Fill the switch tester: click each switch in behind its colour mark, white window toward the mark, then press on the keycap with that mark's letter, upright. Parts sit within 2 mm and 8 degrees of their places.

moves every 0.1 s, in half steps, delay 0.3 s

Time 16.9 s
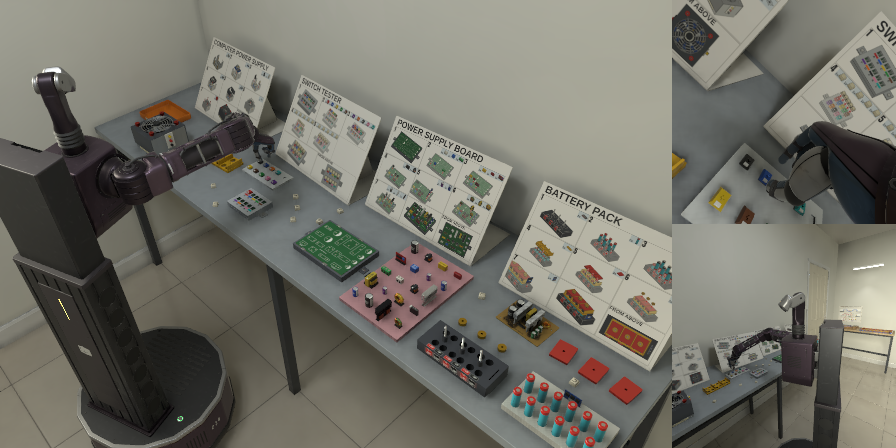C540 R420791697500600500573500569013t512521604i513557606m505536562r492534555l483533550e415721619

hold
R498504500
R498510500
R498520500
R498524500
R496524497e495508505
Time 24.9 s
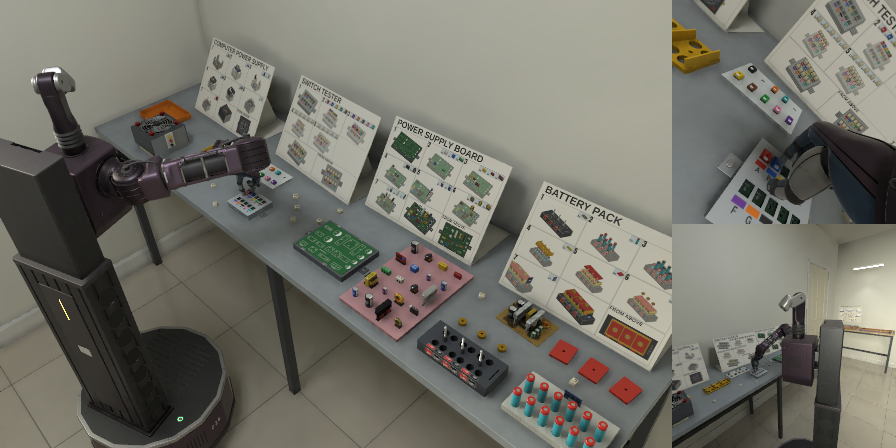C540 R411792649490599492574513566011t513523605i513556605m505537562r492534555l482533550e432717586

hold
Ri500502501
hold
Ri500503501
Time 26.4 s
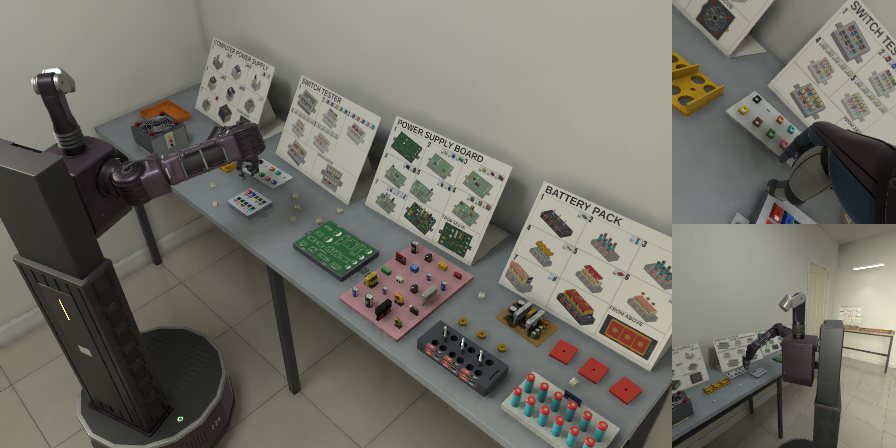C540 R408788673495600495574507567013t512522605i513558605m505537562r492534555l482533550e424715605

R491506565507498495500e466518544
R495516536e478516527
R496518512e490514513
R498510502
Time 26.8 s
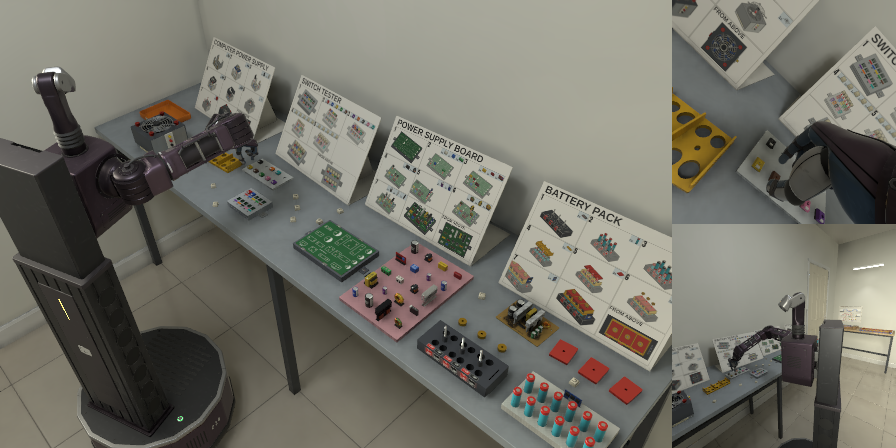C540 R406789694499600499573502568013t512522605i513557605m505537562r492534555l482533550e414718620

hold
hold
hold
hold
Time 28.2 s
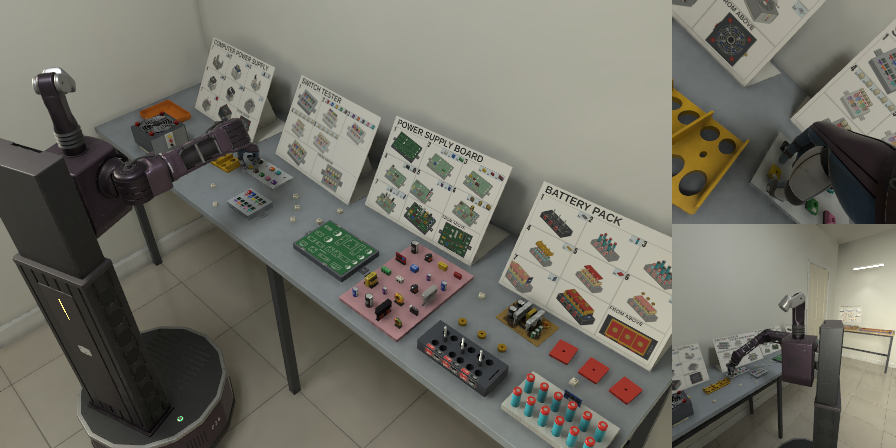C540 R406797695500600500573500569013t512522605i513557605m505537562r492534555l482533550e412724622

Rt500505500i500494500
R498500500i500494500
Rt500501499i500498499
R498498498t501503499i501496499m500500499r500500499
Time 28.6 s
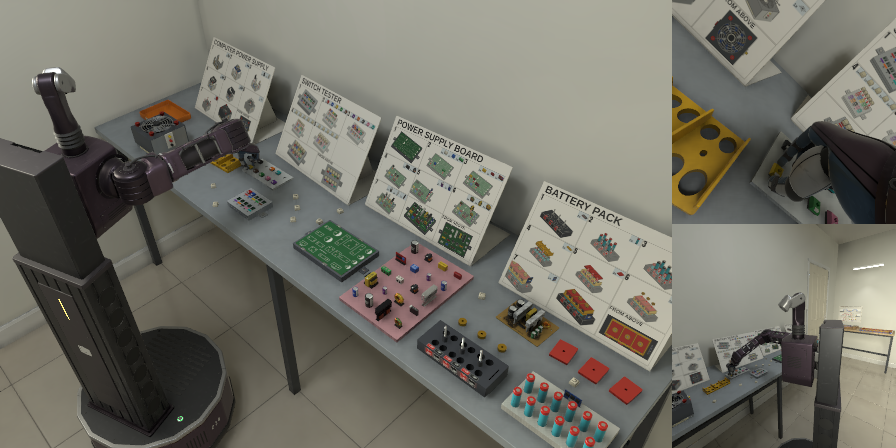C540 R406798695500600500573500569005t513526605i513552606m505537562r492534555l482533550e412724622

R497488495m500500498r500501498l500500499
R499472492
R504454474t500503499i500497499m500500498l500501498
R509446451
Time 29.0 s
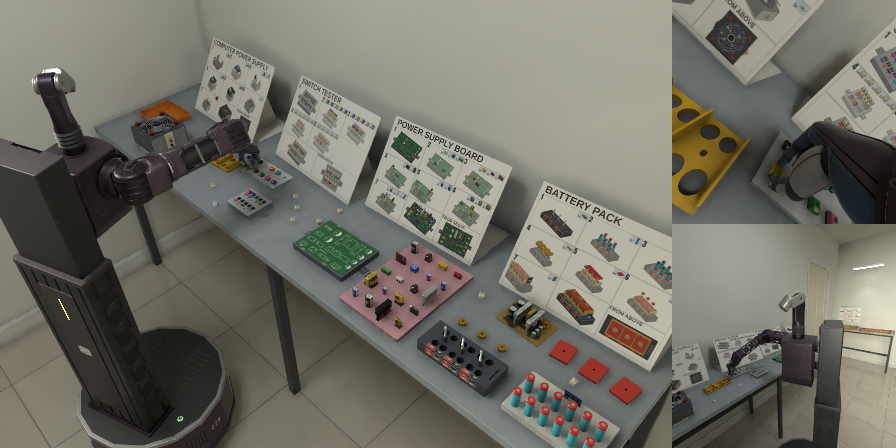C540 R406798695500600500573500569005t513526605i513550606m505537562r492534555l482533550e412724622

R517456420e547460436
R523476396e554470419
R525490380e556480403
R526498376e551494398
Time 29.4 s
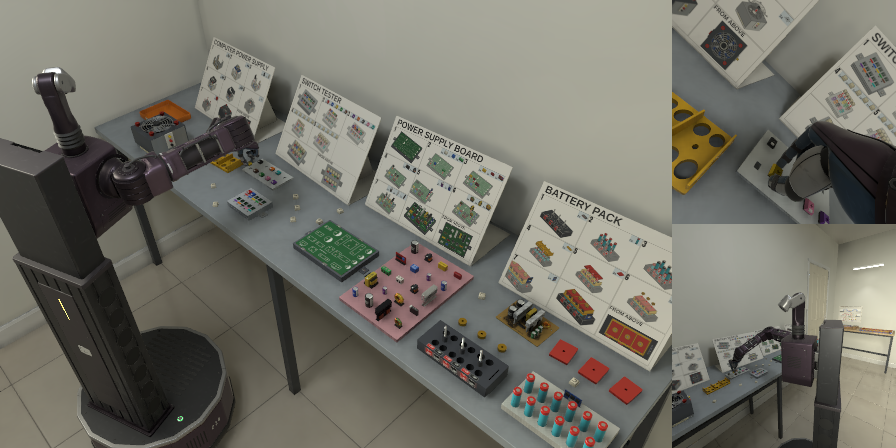C540 R407789689500600500573500569005t513526604i513550606m505537560r492534553l482534548e416719617

R525500378e546498391
R524502384e538502390
R519506406
R514512429
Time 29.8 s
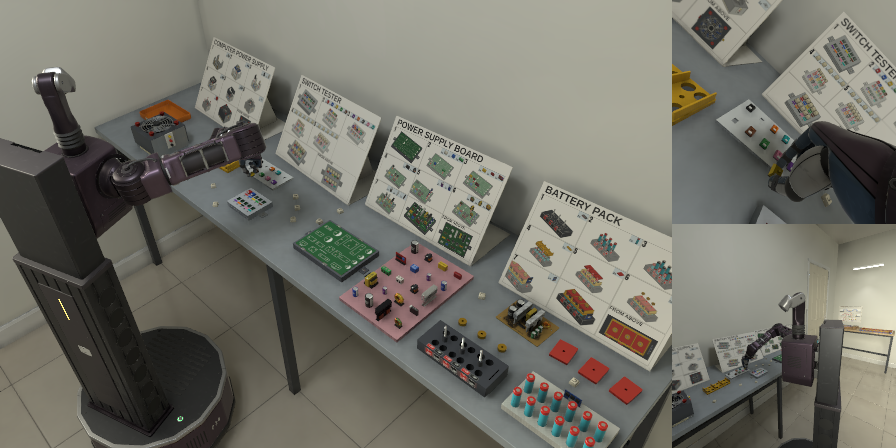C540 R413788663500600501573500569005t513526604i513550606m505537560r492534553l482534548e429715594

R508518461
R503522482
R499516496
hold
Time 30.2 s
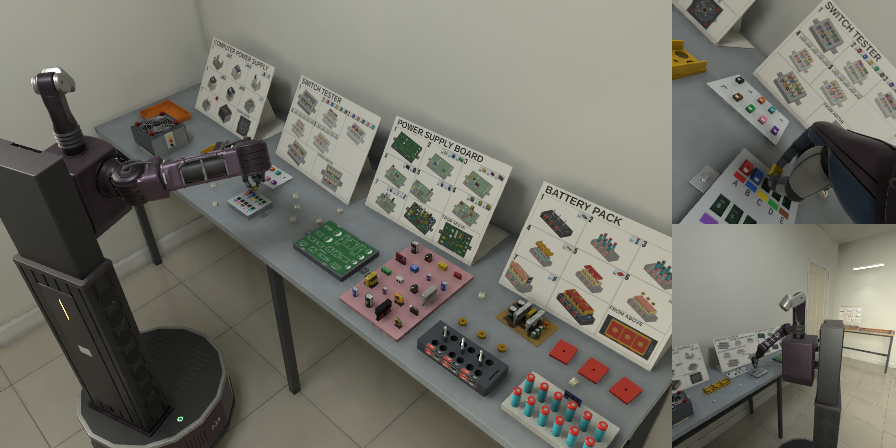C540 R417789649500600500573500569005t513526604i513550606m505537560r492534553l482534548e433717580

R498500500
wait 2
R498502500500502500500
R500506500
R500510500
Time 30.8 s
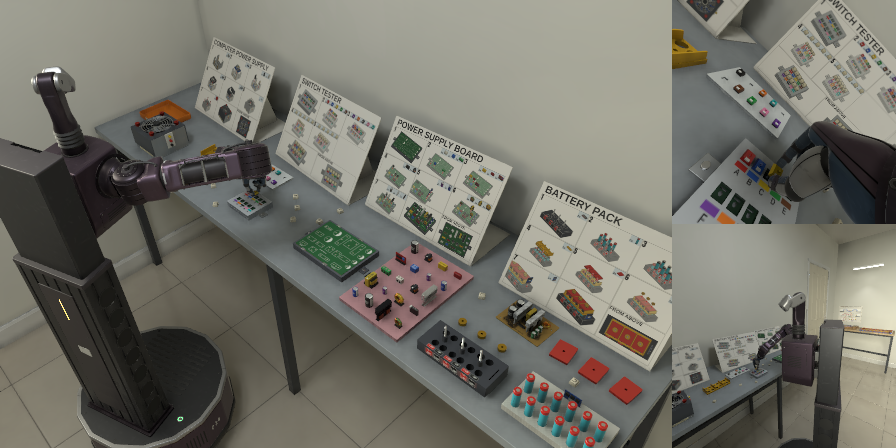C540 R417792648500600500573500569005t513526604i513550606m505537560r492534553l482534548e433718580

R498514500
R498514500
R498510500
R498506500
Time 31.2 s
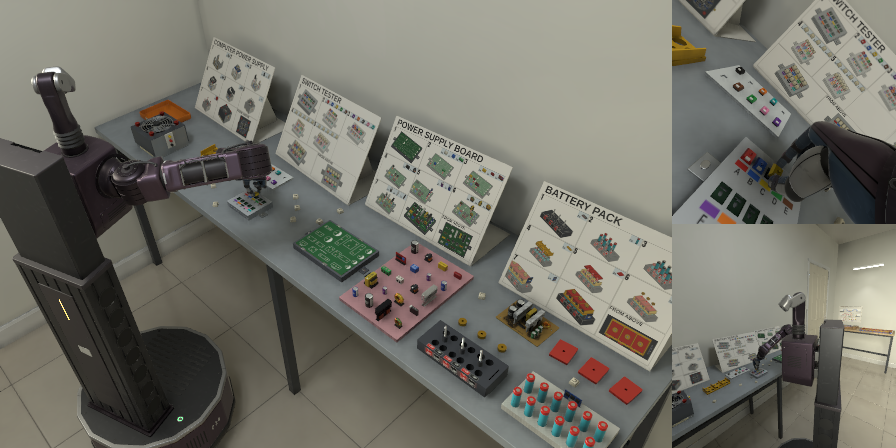C540 R417794648500600500573500568005t513526604i513550606m505537560r492534553l482534548e433719581

R498504500t500502499i500498499r500500499
Rt500501500i500499500r500500499
Rt500499500i500501500r500500501
Rt500496500i500503500r500500501
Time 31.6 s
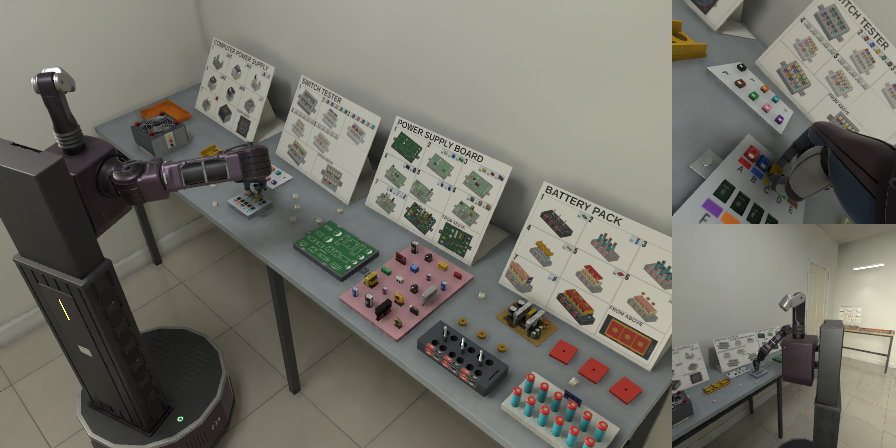C540 R417795648500600500573500568005t513527604i513550606m505537560r492534553l482534548e433720581

Rt500496500i499504500
hold
Rt500499500
Rt500501500
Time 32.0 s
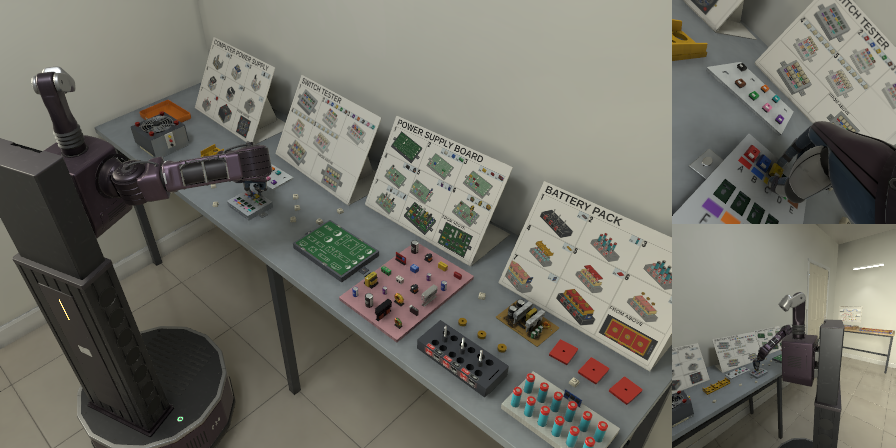C540 R417795648500600500573500568008t513524604i513552605m505537560r492534554l482534548e433720581

Rt501500500i499504500
R498498502t501500500
R498496502t500499500i499504500
R498492500i500503500
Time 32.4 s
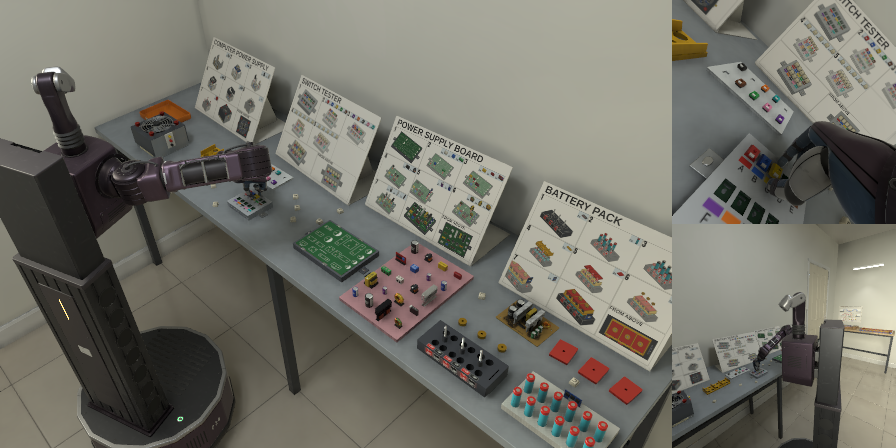C540 R417795648500600500573500568009t513523604i513553606m505537560r492534554l482534548e433720581

R498488500t499500500i500501500m500500501r500500501l500500501
R498480500i500499500m500500502l500499502
R496476497498500502500i500499500
R491480493493500507500r500499501
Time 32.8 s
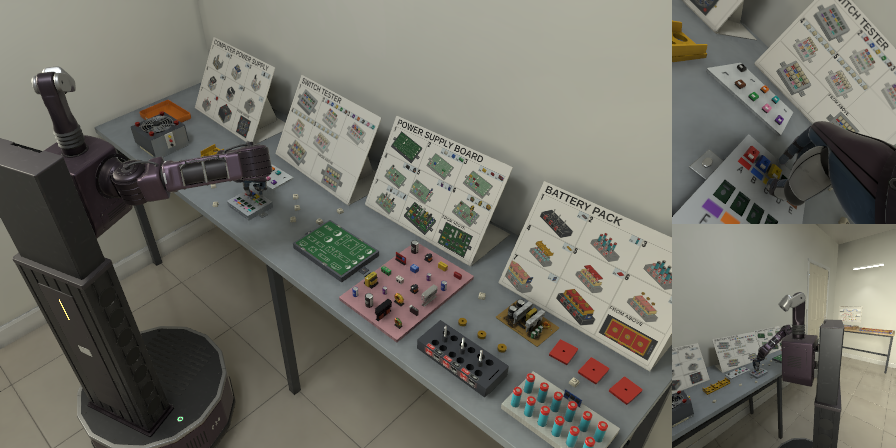C540 R417794648500600500573500568012t513522604i512557606m505537560r492534554l482534548e433719581

R485488490488500512500m500500501
R485494490488500512500e498486502
R489496492490500511500e498488502
R493498495
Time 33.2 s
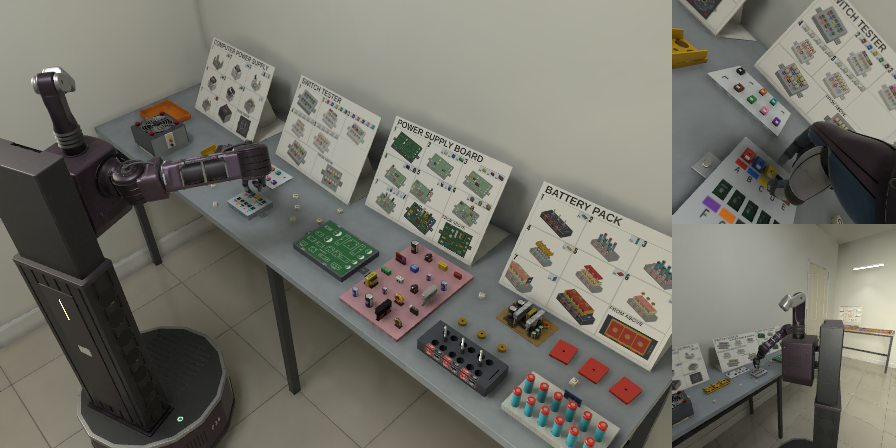C540 R416791647497600497573504568012t512523604i512557606m505537561r492534555l482533549e433718580

hold
hold
hold
R496502499
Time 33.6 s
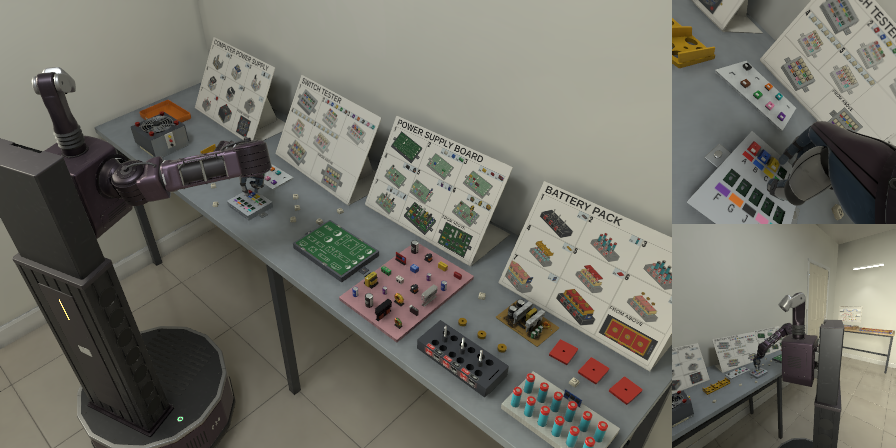C540 R414790646491599492573512568012t512523604i512557606m505537562r492533555l482533549e433716580

R496506497
R496512497498500500500
R498516500
R498518502
R498518500
R496520497
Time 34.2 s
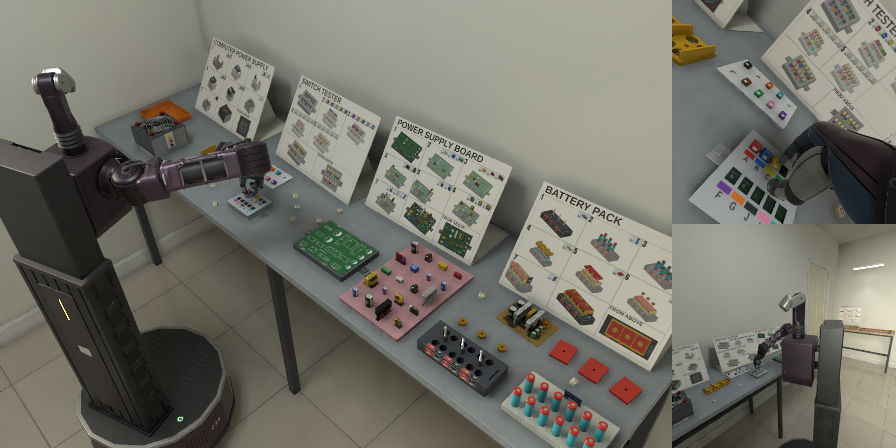C540 R414792645491599491573513568012t512523604i513556606m505537562r492533555l482533549e433717580

R496520497
Ri500503501
R494520497
Ri500504501
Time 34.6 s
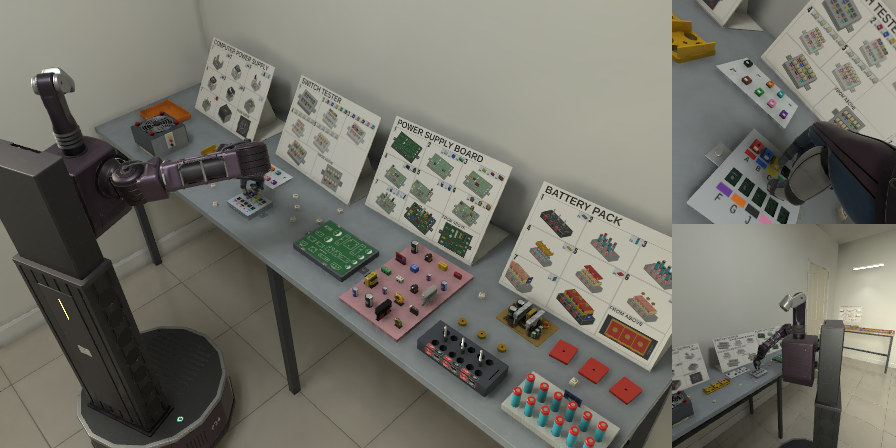C540 R414793646492599492573511568010t512523604i513554605m505537562r492533555l482533549e433717581

Ri499505502
hold
R494512499t500499500i499508502
R495502503i500508502
R497488520498500502500i500509502
R501472547502500498500
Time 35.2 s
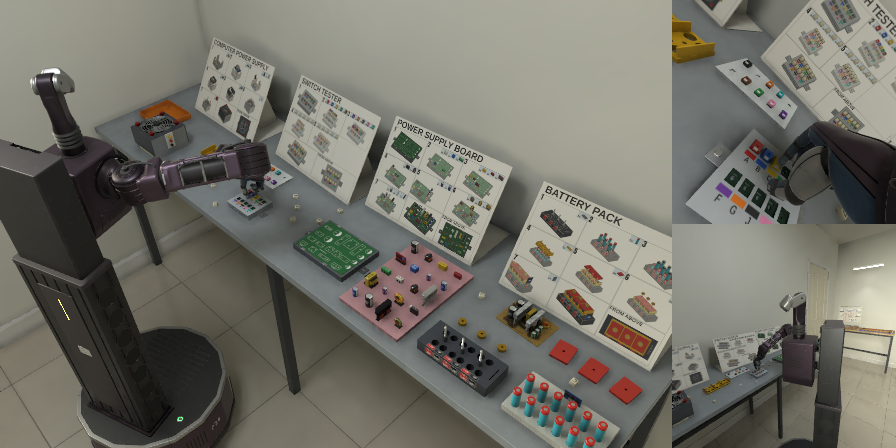C540 R414793646492599493573511568010t512523604i513554605m505537562r492533555l482533549e433717581

R505468576505500495500i500501500
R508480600507500493500i500496499
R508494612507500491500i500495499
R507500618507500491500
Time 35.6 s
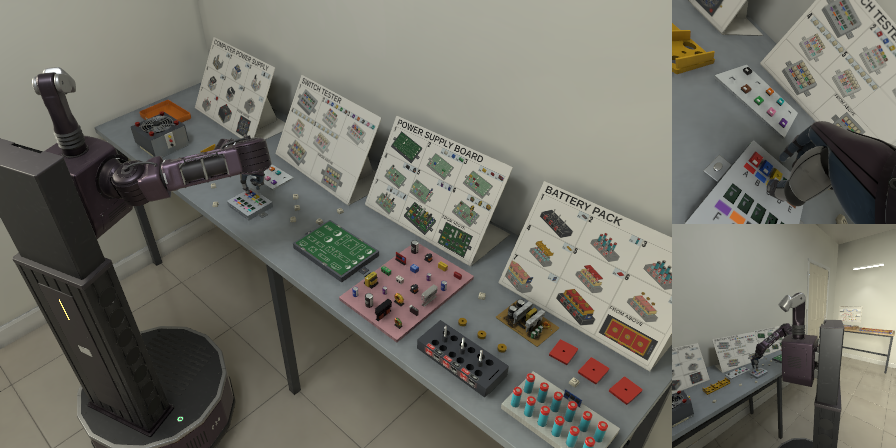C540 R415789654493600493573510568015t512522604i513562607m505537562r492533555l482533549e431715586

R505500604509500491500e467506576
R505502581e472508559
R503508551507500495500e481512538
R501516524e489512521
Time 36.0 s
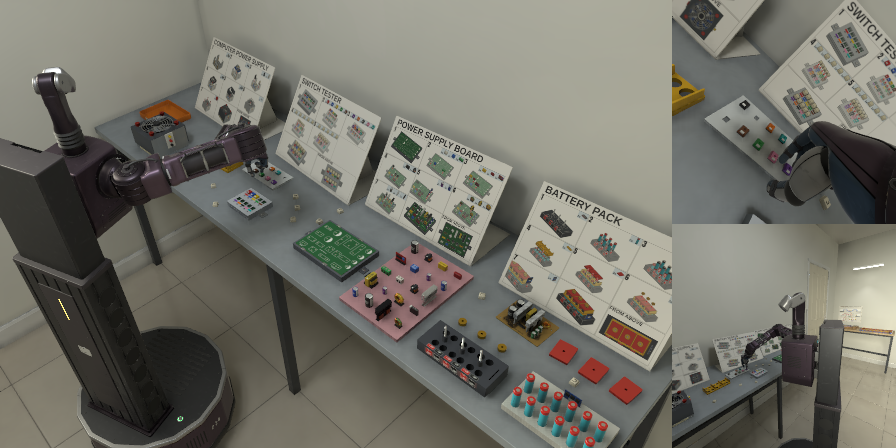C540 R417788676498600497573503568013t512522604i513558606m505537562r492533555l482533549e425716603

R499516508
hold
R498502500
hold
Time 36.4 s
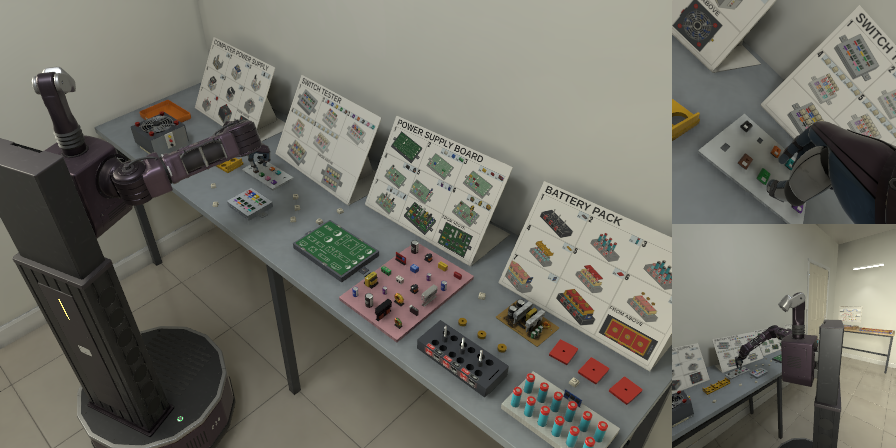C540 R417791683500600500573500568013t512522604i513558606m505537562r492533555l482533549e422718609

hold
R498504500
R498510500500498500500
R498518500
R498524500
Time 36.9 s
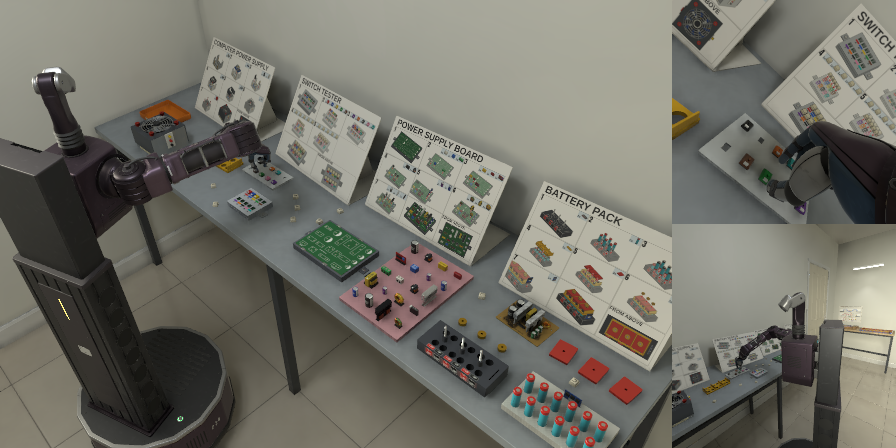C540 R417792683500600500573500568013t512522604i513557606m505537562r492533555l482533549e422719609

R496524499
R496520499
R498512500
R498508500t500504500i500494500
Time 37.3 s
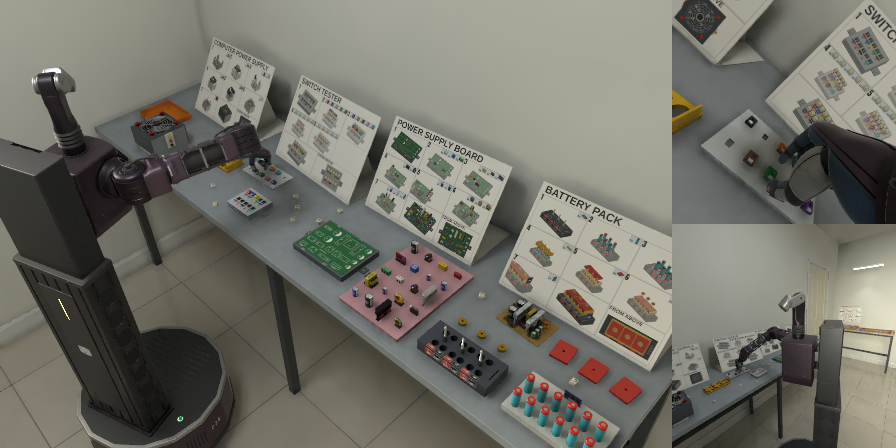C540 R417795683500600500573500568013t512522604i513557606m505537562r492533555l482533549e422721609

hold
Rt500504500i500494500
Rt500504500i500494500
Rt500504500i501494500
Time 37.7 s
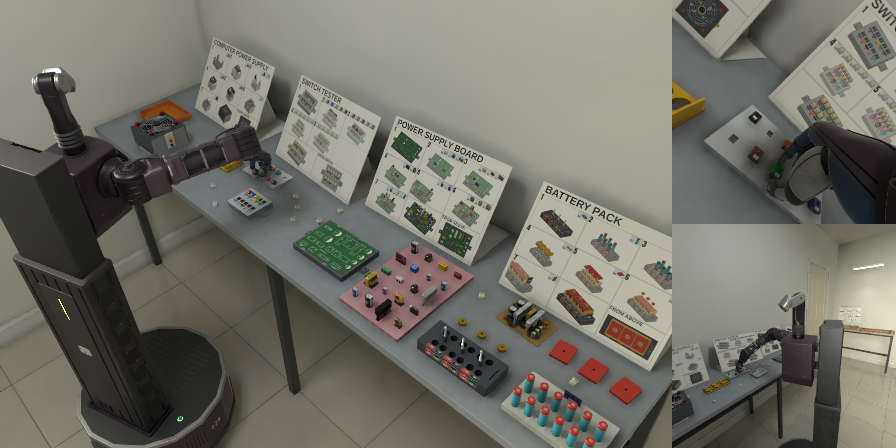C540 R417798683500600500573500568009t512524604i513553606m505537562r492533555l482533549e422723610

Rt500501500i500497499
R498498498t501502499i501496498m500500499r499500499
R499486496t501503499m500500498r499501498l501500499
R499470490
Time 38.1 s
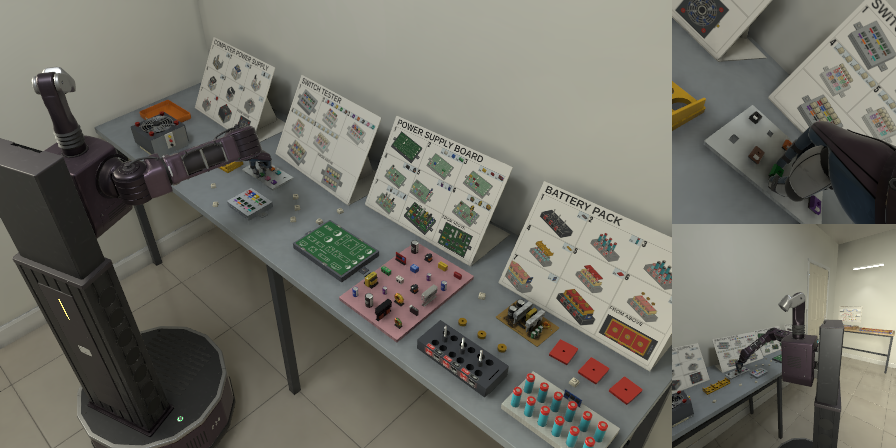C540 R417798683500600500573500568005t512526605i513550606m505537562r492533555l482533549e422723610

R500452470t500503499i500498499m500500498l500501498
R502446444
R504458412e535466422
R505478390
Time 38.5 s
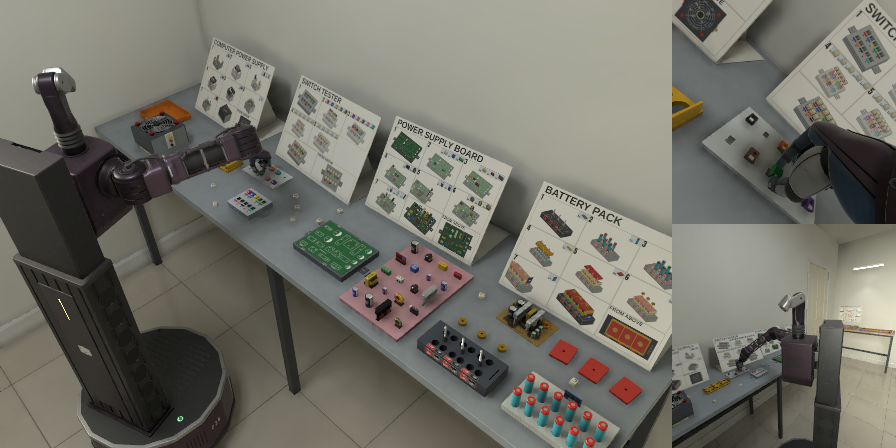C540 R418793681500600500573500568006t513525605i513549605m505537560r491534553l482533548e423720607

R505492378498500500500
R505498378
R504506398
R503512422
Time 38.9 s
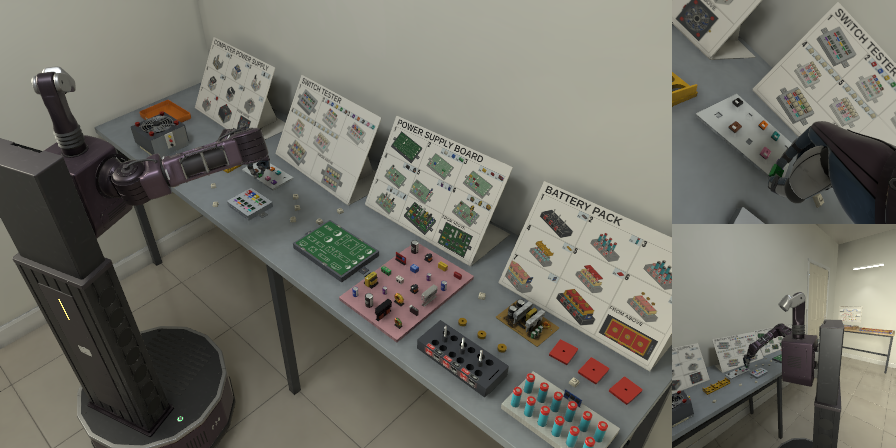C540 R419788665500600501573499569006t513525604i513550605m506537559r491534553l482534547e429716595

R502520454
R499522480e502506486
R499516496e500502502
Re500500502
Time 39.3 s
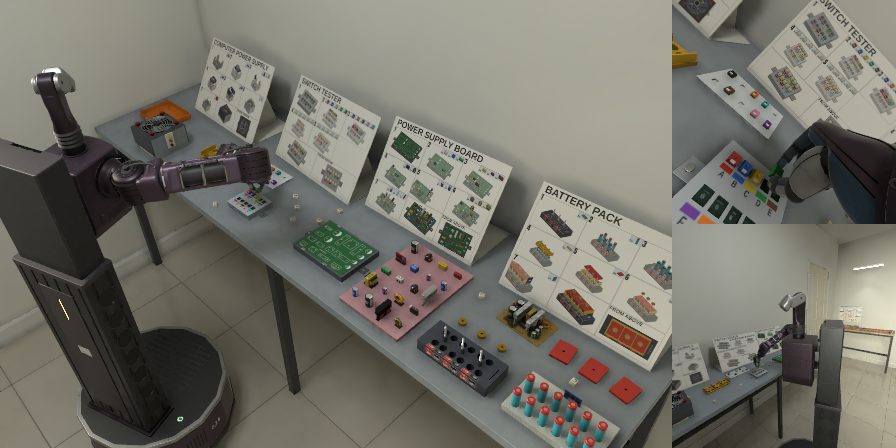C540 R420789645500600500573500568006t513525604i513550605m506537559r491534553l482534547e433719574

hold
hold
R498502500500502500500
R498506502
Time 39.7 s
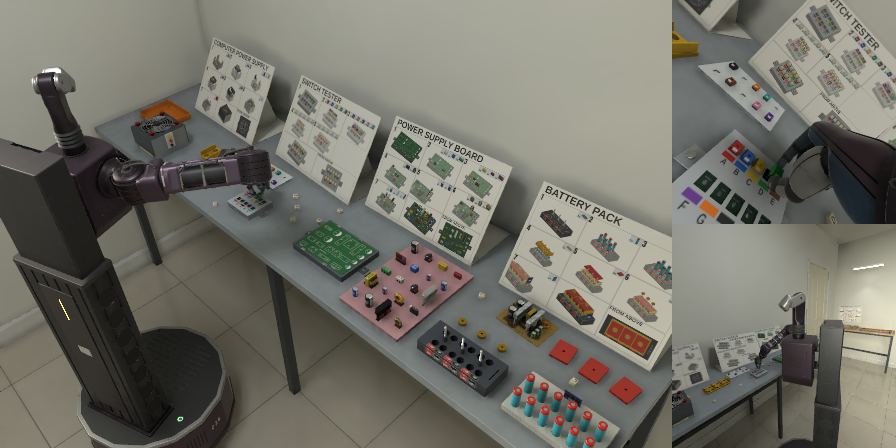C540 R420792645500600500573500568006t513525604i513550605m506537559r491534553l482534547e433719575

R498510502500504500500
R498514502
R498514500
R500512500
hold
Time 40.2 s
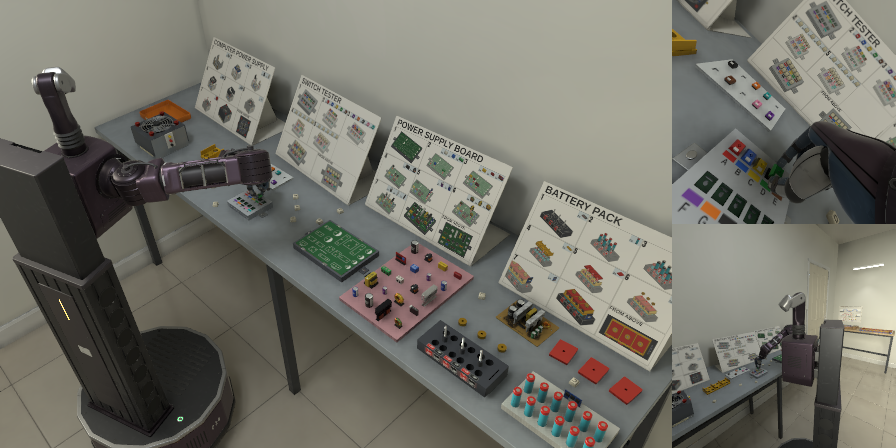C540 R420793645500600500574500567006t513525604i513550605m506537559r491534553l482534547e433720576

R498504500i500498500r500500499
Rt500501500i500499500r500500499
Rt500499500i500501500r500500501
Rt500497500i500503500r500500501
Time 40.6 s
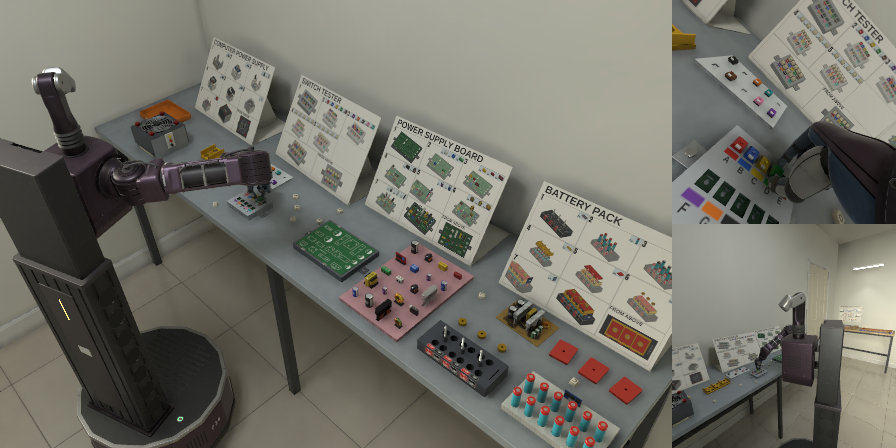C540 R420795645500600500574500567006t513525604i513550605m506537559r491534553l482534547e433721576

hold
hold
hold
R498498500i499502500
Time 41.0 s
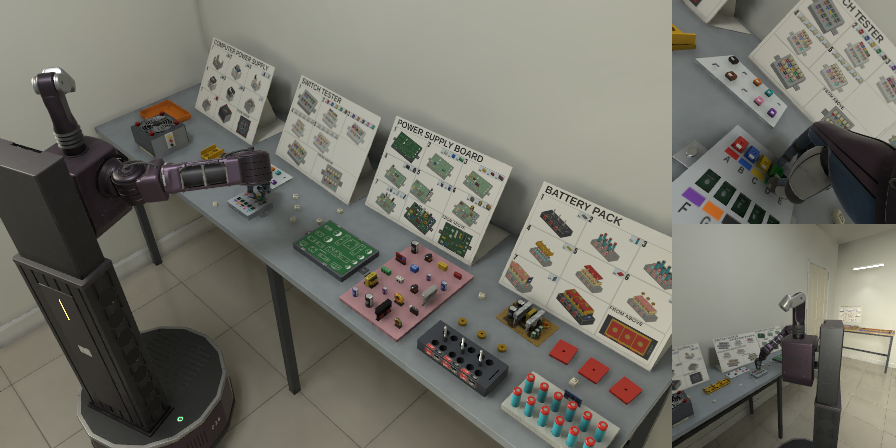C540 R420795645500600500574500567009t512523604i513552605m506537559r491534553l482534547e433721576

R498496500
R498492500i499503500
R498486500i500502500m500500501r500500501l500500501
R498480500m500500502l500499502
R496476497498500502500i500501500r500500501
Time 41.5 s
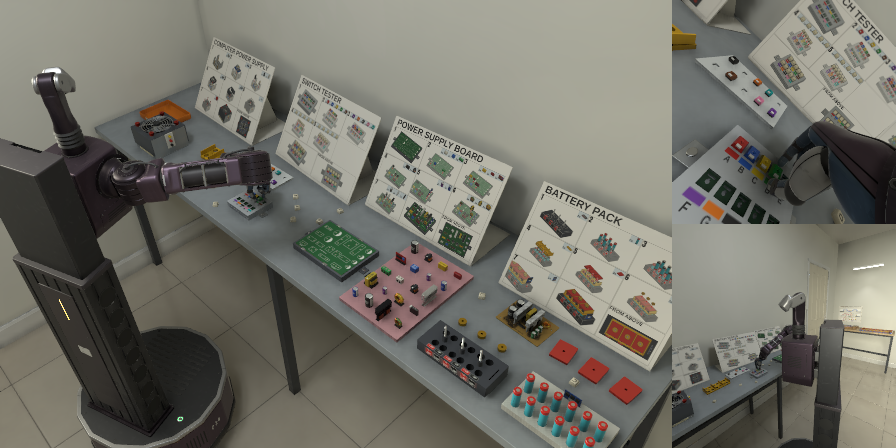C540 R420795645500600500574500567010t512523604i513553605m506537559r491534553l482534547e433721576

R491480495493500507500r500500501
R487488490488500512500m500500501l501500501
R485494490488500514500
R487496490490500511500e498488502
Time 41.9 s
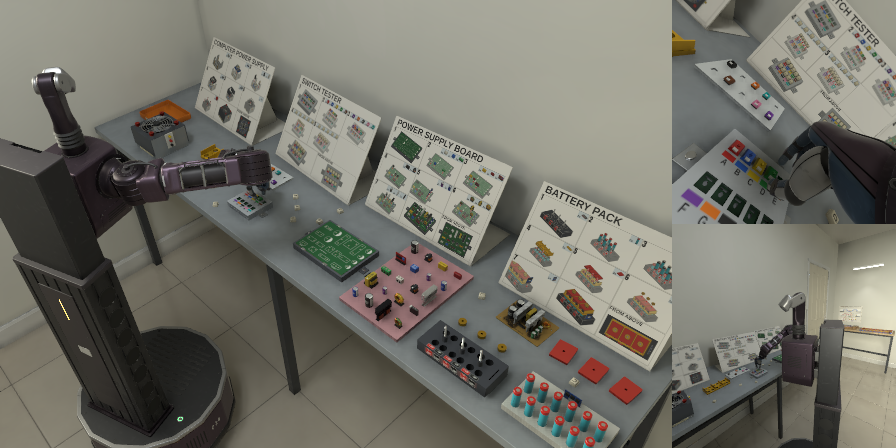C540 R420792645500600500574501567011t512523604i513555605m506537561r491534554l481533549e433719575

hold
R494500497498500502500
R498500500
hold
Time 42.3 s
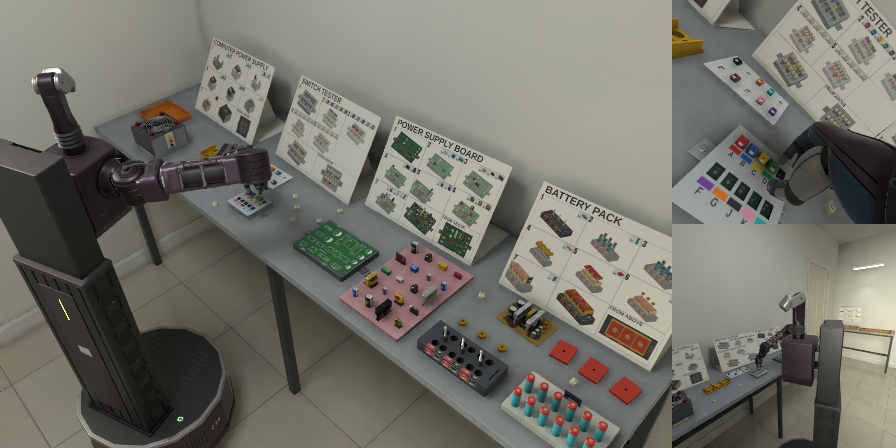C540 R418790642491599492574511566011t512522604i513556605m506537562r491534555l482533550e433717574

hold
hold
R498502500
R498506500
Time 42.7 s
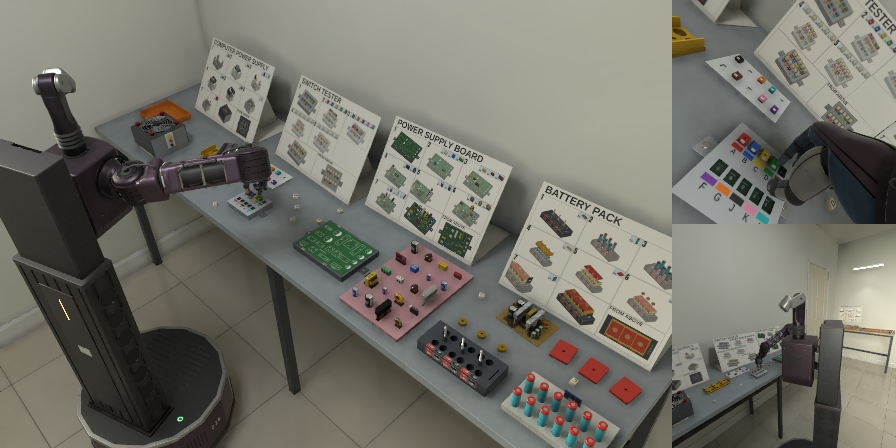C540 R417790642491599491574513566011t512522604i513556605m506537562r491534555l482533550e433717575

R498510500
R498514500
R498518500
R498518500
R498520500e503522496
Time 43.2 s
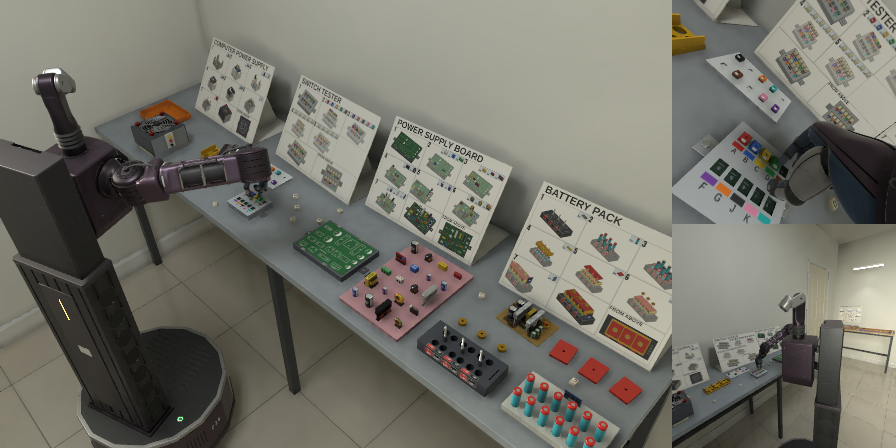C540 R417792642491599491574513566011t512522604i513556605m506537562r491534555l482533550e433717575

R498520498i500503501
R496520497
Ri499505502
Ri499506502
